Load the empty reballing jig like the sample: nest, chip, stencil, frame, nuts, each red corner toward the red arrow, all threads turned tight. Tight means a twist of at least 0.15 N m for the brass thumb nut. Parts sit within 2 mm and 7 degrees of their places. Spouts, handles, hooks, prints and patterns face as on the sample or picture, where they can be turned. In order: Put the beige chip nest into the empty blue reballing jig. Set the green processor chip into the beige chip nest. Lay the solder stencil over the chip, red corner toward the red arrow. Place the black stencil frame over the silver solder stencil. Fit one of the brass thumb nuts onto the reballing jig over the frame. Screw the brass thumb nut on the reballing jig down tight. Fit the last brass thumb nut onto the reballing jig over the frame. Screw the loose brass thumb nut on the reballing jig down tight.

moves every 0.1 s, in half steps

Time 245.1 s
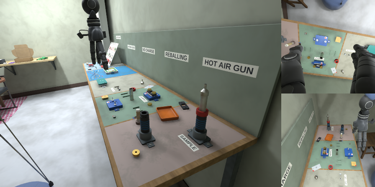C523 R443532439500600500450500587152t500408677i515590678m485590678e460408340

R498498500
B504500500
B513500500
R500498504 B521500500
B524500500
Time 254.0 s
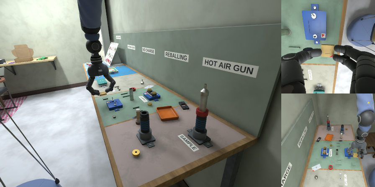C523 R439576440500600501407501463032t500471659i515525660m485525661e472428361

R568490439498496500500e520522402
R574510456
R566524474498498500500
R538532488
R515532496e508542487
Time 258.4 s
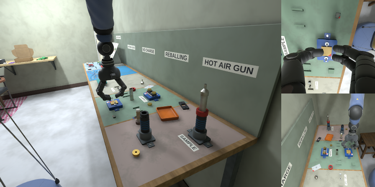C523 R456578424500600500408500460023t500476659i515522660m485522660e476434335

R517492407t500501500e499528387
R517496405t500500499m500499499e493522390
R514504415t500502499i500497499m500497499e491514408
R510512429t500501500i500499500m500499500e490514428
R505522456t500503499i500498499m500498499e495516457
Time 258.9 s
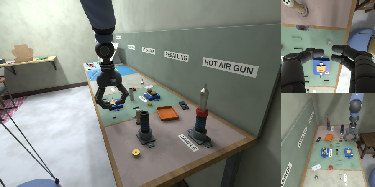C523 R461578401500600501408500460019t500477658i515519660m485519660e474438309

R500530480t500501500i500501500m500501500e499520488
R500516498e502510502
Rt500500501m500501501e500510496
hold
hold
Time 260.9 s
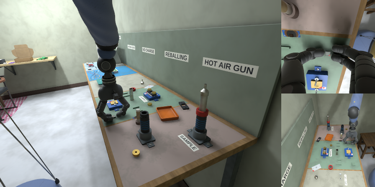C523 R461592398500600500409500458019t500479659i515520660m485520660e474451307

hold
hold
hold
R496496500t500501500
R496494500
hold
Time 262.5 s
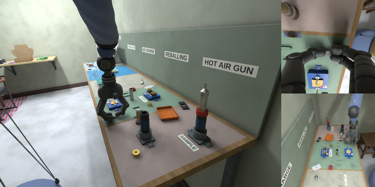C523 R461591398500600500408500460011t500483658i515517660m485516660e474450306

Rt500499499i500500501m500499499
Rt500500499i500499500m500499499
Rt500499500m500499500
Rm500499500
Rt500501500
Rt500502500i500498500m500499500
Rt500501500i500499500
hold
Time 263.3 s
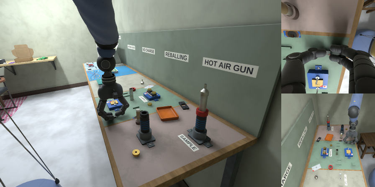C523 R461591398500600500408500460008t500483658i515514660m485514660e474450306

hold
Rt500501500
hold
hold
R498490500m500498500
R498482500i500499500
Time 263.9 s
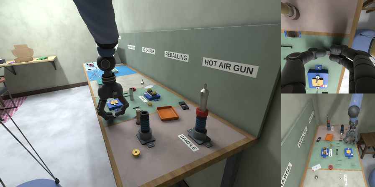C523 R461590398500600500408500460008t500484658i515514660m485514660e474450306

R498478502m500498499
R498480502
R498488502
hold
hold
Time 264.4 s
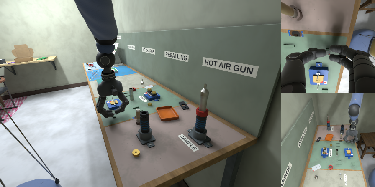C523 R461587398500600500408500460007t500484659i515514660m485514660e474448305

R494490519
R489482541
R486474565e509486561
R484470581498498500500
R483464593498496498500
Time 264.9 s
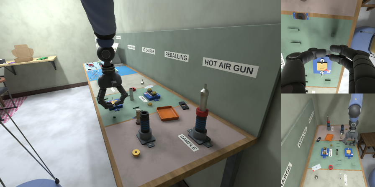C523 R458582414500600500409500459007t500484659i515514660m485514660e476446318

R481466592500494500500
R482488580
R484512565500498500500e502514569
R491528539e503520543
R496532516e502520516
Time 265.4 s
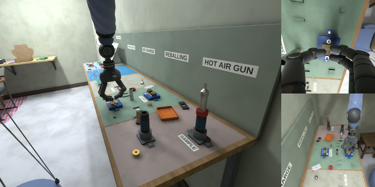C523 R456583430500600499410499457007t500484659i515513660m485514660e477446338

R498522500e500520502
R498508498e501512492
hold
hold
R496502502500498500500
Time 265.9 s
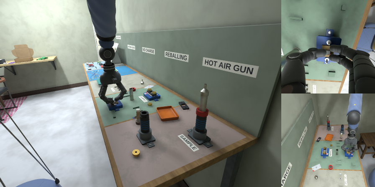C523 R455585430500600500410500457007t500484659i515513660m485514660e477448338

R498504502
R498504500
R498504500
R498502500
hold
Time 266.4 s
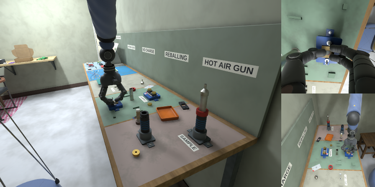C523 R456587430500600500410500456007t500484658i515513660m485514660e477449338

hold
Rm500499500
Rt500500501m500499500
Rt500498500i500502500m500502500
Rt500497500i500503500m500503500
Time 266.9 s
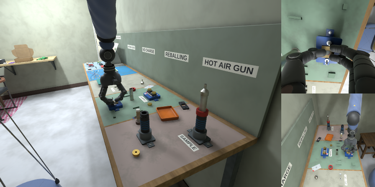C523 R456587430500600500410500456009t500483658i515514660m485514660e477449338

Rt500495500i500505500m500505500
Rt500494500i500506500m500507500
Rt500494500m500507500
hold
Rt500497501m500502501
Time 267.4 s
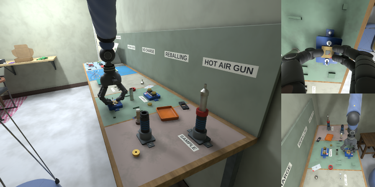C523 R456587430500600500410500456023t500476658i515521660m485522660e477449338

Rt500500501m500500501
hold
hold
Rt500501500m500499500
hold
Rt500501500
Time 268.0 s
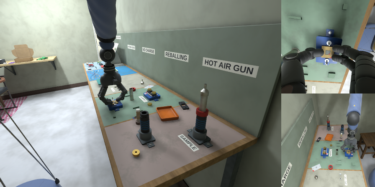C523 R456587430500600500410500456022t500477658i515521660m485521660e477449338

hold
Rt500497500i500503500m500503500
R498484500t500487500i500512500m500513500
R498466502t500483501i500512500m500516500
R506446515500504498500t500491500m500510500
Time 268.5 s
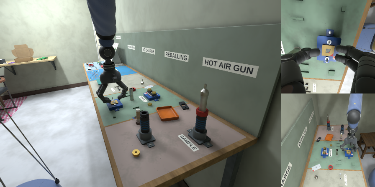C523 R456582431500600500410500456046t500464659i515531660m485534660e477447337

R517436530500508498500t500498500m500503500
R534438552500518500500t500502500m500499500e497468528
R550448570498530500500e497480546
R557454583498540500500t500501500e495488560
R559460583500546500500e492492564
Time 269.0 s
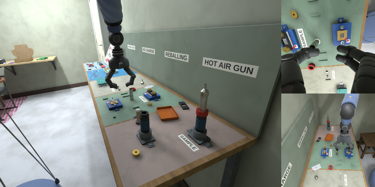C523 R468568447500600500402500481046t500465659i515533660m485534660e476440347

R560464586500548500500
R561472584500548498500
R560484586500548498500
R560496588500548498500e479498594
R560508588500548498500e474498600
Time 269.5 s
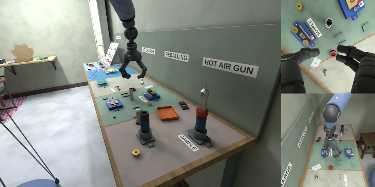C523 R485564470499600499403499526046t500465659i515533660m485534660e472441368

R562514588500548496500
R561528584500546498500
R559534583500542498500
R555540577500532496500
R550544572500520496500
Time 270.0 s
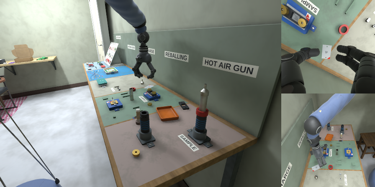C523 R502573492498600499420499559046t500465659i515533660m485534660e463451395

R535544548502510496500
R515542524
R505528505
R498510500500498496500
hold
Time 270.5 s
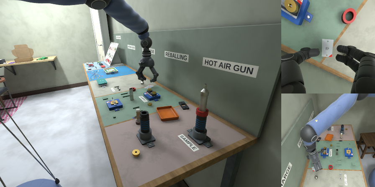C523 R505580498500600500421500561046t500465659i515533660m485534660e457459405

hold
R498518498500502500500
R498538496
R498550496
R498546498
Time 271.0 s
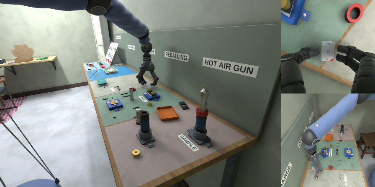C523 R506589497499600500421500562046t500465659i515533660m485534660e456464407

R496534500
R494520499e488518517
R496508500
hold
Ri500501501
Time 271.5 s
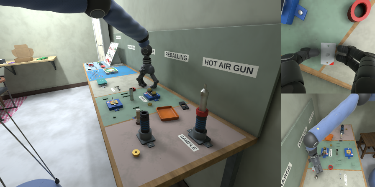C523 R506592497500600500421500562046t500465658i515533660m485534660e455467408

hold
Rt500503501i500497501m500496501
Rt500511500i500489500m500489500
hold
Rt500504500i500495500m500495500
Rt500500499i500499499m500499499
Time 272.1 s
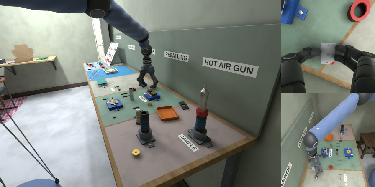C523 R506592497500600500421500562036t500470659i515528661m485528661e455467408

Rt500502498i500497498m500497498
Rt500505497i500496498m500496498
hold
Rt500506498i500495499m500495499
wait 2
R496490498
R495474495
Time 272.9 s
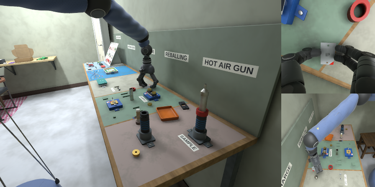C523 R506591497500600500421500562036t500469658i515528660m485528660e455467408

R486452484500498500500
R474440467500494500500
R458442445500484500500
R444454427500472500500
R439458418500462500500
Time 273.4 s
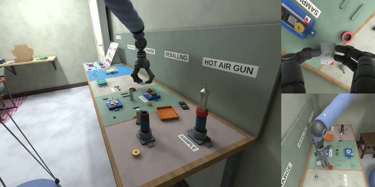C523 R496579484501600500413501549036t500469658i515528660m485528660e466454389

R437460416500454502500e530446415
R435464416498452502500
R434468414498452502500
R432480411498450504500
R434482410498450504500e513468423
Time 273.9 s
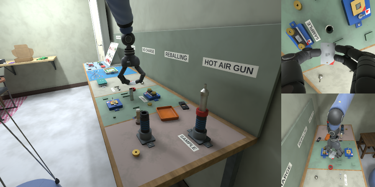C523 R479571461501600500400501507036t500469658i515528660m485528660e473441364

R434492410498452502500e508470430
R432496409498452502500
R432498413500454502500
R432506411500458502500
R439518418498470502500e505500444
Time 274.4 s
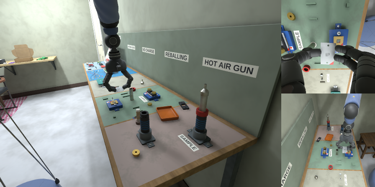C523 R462572437501600501406501466036t500469658i515528660m485528660e475435344

R446530429498480502500
R465538456
R484540482
R494526497
hold
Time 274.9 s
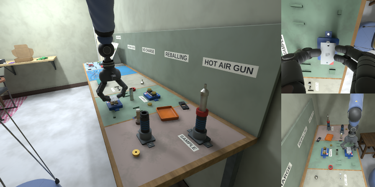C523 R456581429500600500408500460036t500469658i515528660m485528660e476439338

hold
hold
hold
R500500500
R500504500500498500500
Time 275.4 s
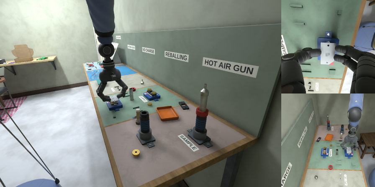C523 R456581428500600500408500460036t500469658i515528660m485528660e476440338

R500506500
R498504502
R498502502
hold
hold
hold
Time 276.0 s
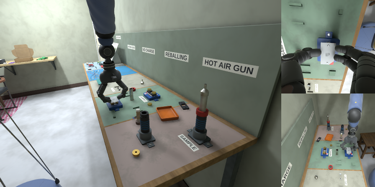C523 R456582428500600500408500460036t500469658i515528660m485528660e476441338

R498508500
R498518500
R498520500
R498514500
R496506500
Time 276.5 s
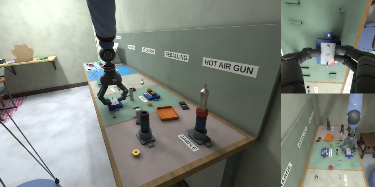C523 R456586428500600500408500460036t500470658i515528660m485528660e476443339

hold
hold
Rt500503499i500497499m500497499
Rt500500499i500500501m500500501
Rt500498500i500502500m500502500
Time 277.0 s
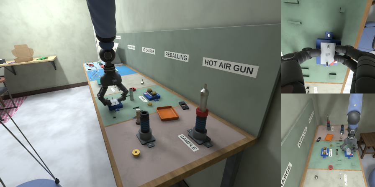C523 R456587428500600500408500460036t500469658i515528661m485528661e476444339

Rt500497500i500503500m500503500
R498498502t500495501i500506500m500506500
Rm500505500
Rt500498500
hold
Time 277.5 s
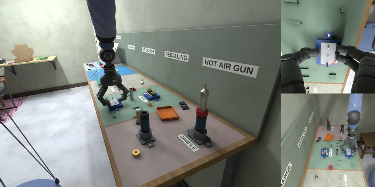C523 R456587428500600500408500460046t500465658i515534661m485534661e476444339

R498488500
R498470500e498480496
R508454501500504500500
R526446501500510500500
R556456501500522500500
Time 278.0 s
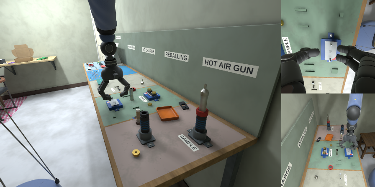C523 R460577428500600500406500465047t500465658i515534661m485534661e476438337

R585476500500540500500
R601490500498554500500e502510486
R603494500498564500500e501510492
R597494501500570500500e501516490
R595494499500570498500
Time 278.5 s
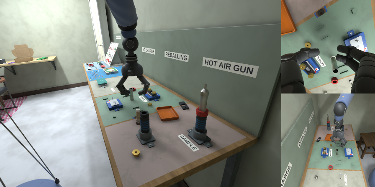C523 R487575428499600500402499520047t500465658i515534661m485534661e476440333

R597494499500570498500
R595496499500570498500
R595496499498568498500
R597494499498568498500e501522524
R597494501500570498500e501522528
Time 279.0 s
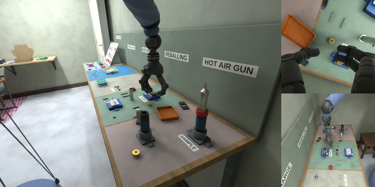C523 R514575428499600500434500575047t500465658i515534661m485534661e477446335

R597492501500570498500
R597494499500568498500
R601496500498564498500
R601498500498552498500
R600502502498536496500
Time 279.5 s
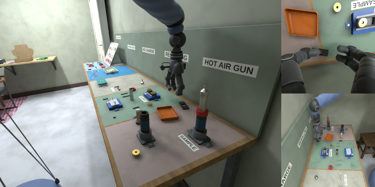C523 R542574427498600500486500599047t500465658i515534661m485534661e476453346

R578512501500520496500
R542526501e493528556
R514526500e494524532
R500512500
hold
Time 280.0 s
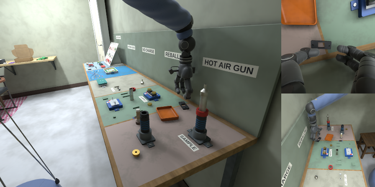C523 R551580427499600500492500600047t500465658i515534661m485534661e475458356

hold
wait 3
R496496502
hold
hold
hold
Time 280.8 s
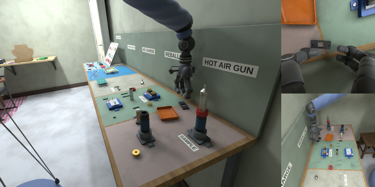C523 R551580427500600500491500600047t500465658i515534661m485534661e475458355

R492514497t500507500i500493499m500496499
R491532495t500509500i500491499
R493542495t500506501i500495500m500495500
R496540500t500503500i500496500m500495500
R496530500m500495500
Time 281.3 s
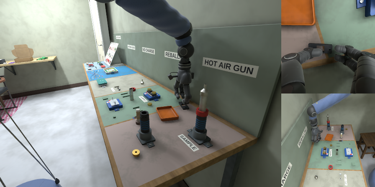C523 R550588427500600500491500600033t500472659i515527660m485529660e475464356

R496516500t500499500i500499500m500499500
R496504500t500501499i500497499m500499499
R496500500t500499500i500499500m500499500
Rt500502499i500498499m500497499
Rt500504499i500496499m500495499
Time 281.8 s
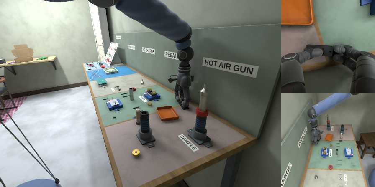C523 R550591427500600500491500600029t500473658i515524660m485526659e475465357

Ri500497499m500497499
Rt500502500m500498500
Rt500501501i500498501m500498501
Rt500503501i500497501m500497501
Rt500504501i500496501m500496501
Rt500504500m500496500
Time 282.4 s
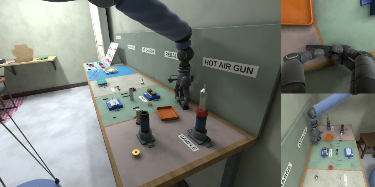C523 R550591427500600500491500600019t500478659i515519660m485520660e474465357

Rt500500499i500499500m500501500
Rt500502498i500498498m500499499
hold
Rt500504498i500497498m500497499
Ri500496499
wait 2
R496484500
R494468501
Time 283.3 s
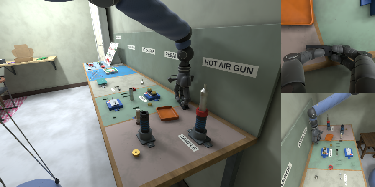C523 R550590427500600500491500600018t500478658i515519660m485519660e475465356

R477452503
R455444505500498500500
R425450507498496500500e507464461
R400464510498494502500e505470454
R390470513500490502500e503480456
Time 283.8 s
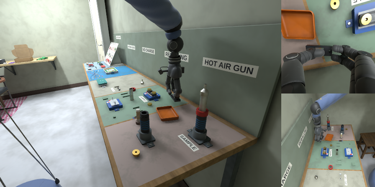C523 R535579428501600500489500599018t500478658i515519660m485519660e476455344

R390472513500488502500e502486462
R389470515500488502500
R386482511500488502500
R390478513500488502500
R388482513500488502500e499484492
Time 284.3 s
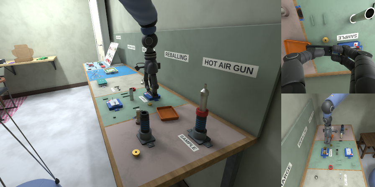C523 R506573431501600500478500597018t500478658i515519660m485519660e477451333

R387486515500488504500e499464506
R386488513500488504500e499468512
R387488515500488502500e498482514
R386500511500488502500
R388496513500488502500
